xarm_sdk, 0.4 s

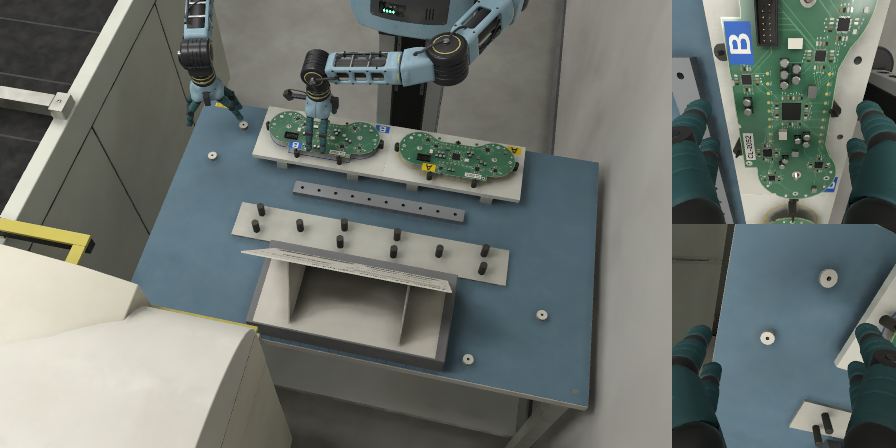R 395 -459 122, 1 1 -100, -35 94 0, 112, tips 18 -66 131, 19 66 131, -19 66 131, -19 -66 131. L 364 -176 100, 1 1 -100, -100 -1 -1, 112, tips 19 67 131, 19 -66 131, -19 -66 131, -19 66 131. Base. Camera 1442 158 1526, -49 -14 -86, -23 97 -3
right.set_servo_cartesian([395.3, -459.0, 122.1, 179.8, 0.4, -159.3])
right.set_gripper_position(850)
right.move_thumb(18.4, -66.1, 130.8)
right.move_index(18.6, 65.8, 131.4)
right.move_middle(-18.6, 66.4, 131.4)
right.move_ring(-18.6, -65.7, 131.4)
left.set_servo_cartesian([364.3, -175.8, 100.0, -179.6, 0.7, -89.2])
left.set_gripper_position(850)
left.move_thumb(18.5, 66.5, 131.1)
left.move_index(18.6, -66.4, 130.8)
left.move_middle(-18.6, -66.4, 131.1)
left.move_ring(-18.6, 66.0, 131.3)
base.move(0.0, 0.0, 0.0)

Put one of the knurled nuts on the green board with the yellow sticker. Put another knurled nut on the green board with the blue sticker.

right.set_servo_cartesian([395.4, -459.2, 122.0, 179.8, 0.4, -159.3])
right.move_thumb(18.4, -65.9, 131.2)
right.move_index(18.6, 66.2, 131.0)
right.move_middle(-18.6, 66.3, 131.4)
right.move_ring(-18.6, -65.3, 132.1)
left.set_servo_cartesian([364.8, -175.7, 113.3, -179.6, 0.9, -89.2])
left.move_index(18.6, -66.3, 130.9)
left.move_middle(-18.6, -66.3, 131.2)
left.move_ring(-18.6, 65.9, 131.3)
base.move(0.2, 0.0, 0.0)
